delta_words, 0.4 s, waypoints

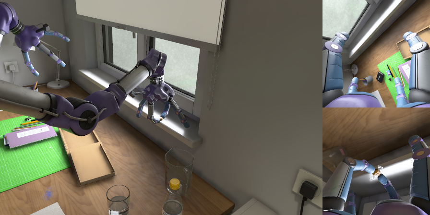R 19 504 964, 12 99 1, 53 -7 85, 19, tips 0 -19 162, 122 0 174, 0 19 162, -131 0 170. L -522 287 1176, 40 73 56, 71 14 -69, 195, tips 0 110 179, 110 0 179, 0 -110 179, -110 0 179. Camera 523, 2 42 91, 100 -4 0

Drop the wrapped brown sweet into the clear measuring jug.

R right 60 down 3 near 137 tipaway 10 cw 5 tipright 5 close 15t500502498i500500500m500495497r500500500 L right 0 tipaway 0
